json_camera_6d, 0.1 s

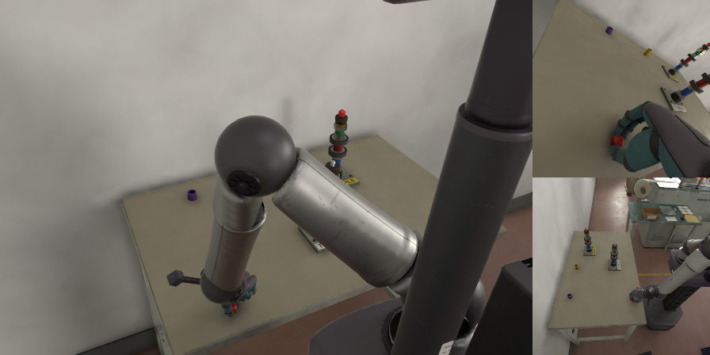R -79 295 1027, 0 82 57, 16 -56 81, 16, tips 15 32 124, 24 64 126, 6 64 125, -10 40 66, -21 39 59. Camera 1605, 1 -82 -57
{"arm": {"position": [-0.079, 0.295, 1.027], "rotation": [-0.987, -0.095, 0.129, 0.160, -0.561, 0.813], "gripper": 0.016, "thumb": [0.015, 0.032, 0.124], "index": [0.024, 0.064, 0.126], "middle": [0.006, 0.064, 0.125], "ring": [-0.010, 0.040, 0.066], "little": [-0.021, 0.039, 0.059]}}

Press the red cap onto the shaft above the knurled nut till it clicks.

{"arm": {"position": [-0.079, 0.296, 1.027], "rotation": [-0.987, -0.094, 0.128, 0.159, -0.561, 0.813], "gripper": 0.000, "thumb": [0.015, 0.034, 0.124], "index": [0.023, 0.059, 0.125], "middle": [0.006, 0.061, 0.125], "ring": [-0.010, 0.040, 0.066], "little": [-0.021, 0.039, 0.060]}}
